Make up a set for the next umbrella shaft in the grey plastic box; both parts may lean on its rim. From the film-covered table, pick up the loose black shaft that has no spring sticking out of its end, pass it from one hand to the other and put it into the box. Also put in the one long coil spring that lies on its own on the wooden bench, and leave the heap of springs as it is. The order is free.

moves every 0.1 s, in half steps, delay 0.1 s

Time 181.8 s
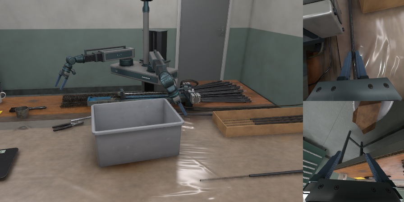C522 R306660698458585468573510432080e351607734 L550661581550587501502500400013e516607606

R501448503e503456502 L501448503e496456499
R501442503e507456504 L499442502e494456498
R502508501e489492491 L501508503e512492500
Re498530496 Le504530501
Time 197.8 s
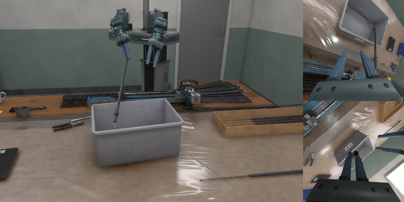C522 R464577589529579446576446463010e443528648 L498582572480586454430454445044e508528627

R547498457501516503500 L600494501498484496500
R547496457499518502500 L599494503498484496500
R545494458497518501500 L600494504498484496500
R547494457497516501500 L600494504496484495500
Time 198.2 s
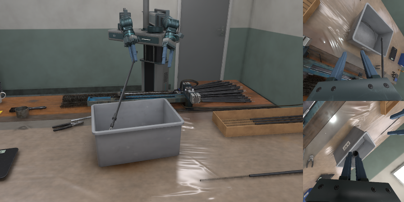C522 R474578579521580444571448452010e456528639 L520582572487586451436455438044e523528629

R547494457498516499500 L599494503497484493500
R547494454497518501500 L600494504499484494500
R547492454496518499500 L600494504498484496500
R547490454496518499500 L600492504496484495500
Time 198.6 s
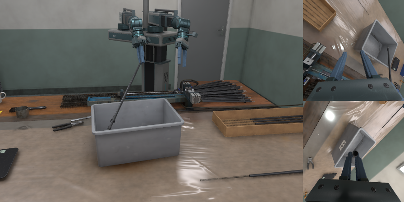C522 R484578569513580441564448444010e470528630 L541582573496586448442456431044e536528630

R546488459494518498500 L595492505497484493500
R544488459494518498500 L590494504499486494500
R541488463494516498500 L579494504498488496500
R534488467494512498500 L570492503498490496500
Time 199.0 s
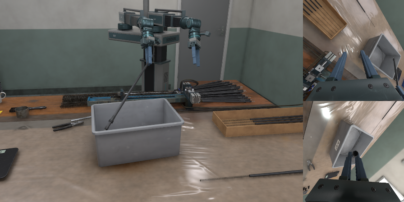C522 R494577559505578438555446437010e484528622 L562581573505585447449457426044e549528630

R529488474494510498500 L557492504498492496500
R523488479496510499500 L546494504499492497500
R517490485496508499500 L536494504499494497500
R511490490 L524494504
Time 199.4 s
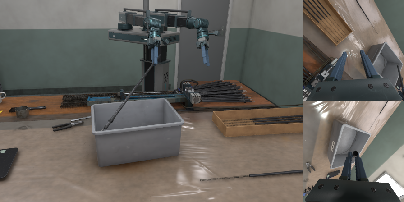C522 R502576552500576435548443433010e493528616 L576581574511584447453457423044e558528630

R505492496 L512494503498498499500
hold
R501494503
L498496503500500500500
